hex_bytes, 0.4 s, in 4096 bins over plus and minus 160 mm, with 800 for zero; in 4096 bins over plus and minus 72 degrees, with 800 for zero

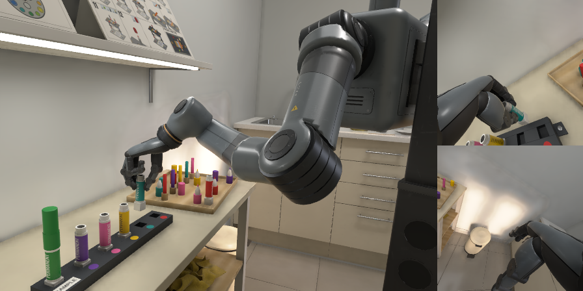R 446 76 1306, 0 100 0, -70 0 71, 96, tips 17 -13 122, 29 106 123, 6 107 125, -18 107 121. L -186 247 753, -13 99 -2, 98 13 -16, 11, tips 16 -31 123, 25 -59 125, 6 -59 124, -13 -42 57. Base. Camera 358, 1 18 98, 100 -4 0

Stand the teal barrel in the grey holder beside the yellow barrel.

8008008008008008000008008008008008008008008008008008008006358E48838027F57C8FFC80482E8258007F480C8007EC8027FD7E97F8800800800
